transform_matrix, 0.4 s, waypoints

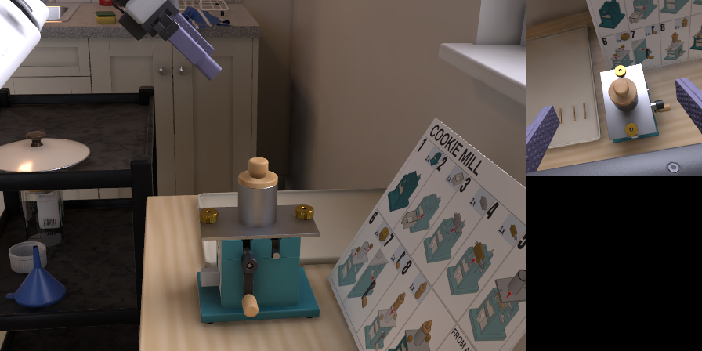R 662 1 366, 70 0 -72, -1 -100 -1, 110. Base. Camera 593 -932 554, 15 92 -35, 99 -15 2
matrix: 0.719 -0.009 0.695 0.662 -0.015 -1.000 0.002 0.001 0.695 -0.012 -0.719 0.366; gripper: 0.110
base: 0.000 0.000 0.000

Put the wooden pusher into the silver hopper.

done
